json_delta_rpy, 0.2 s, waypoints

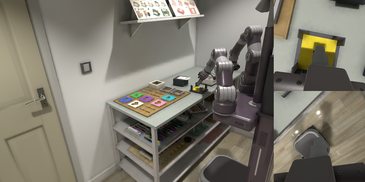R 270 -373 914, 9 -4 -99, -48 -88 -1, 0. L 462 -193 866, 47 4 -88, 7 -100 -1, 0. Base. Camera -347 1185 1445, 72 -58 -37, -65 -75 -8

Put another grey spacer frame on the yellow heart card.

{"right": {"position": {"x": 0.2, "y": 0.7, "z": -0.4}, "rotation": {"roll": -0.2, "pitch": -0.1, "yaw": 0.2}}, "left": {"position": {"x": 4.4, "y": 10.0, "z": 22.3}, "rotation": {"roll": -0.3, "pitch": 0.5, "yaw": -0.6}, "grip": 0.02}, "base": {"forward": 0.0, "left": -0.1, "turn_left": 0.0}}
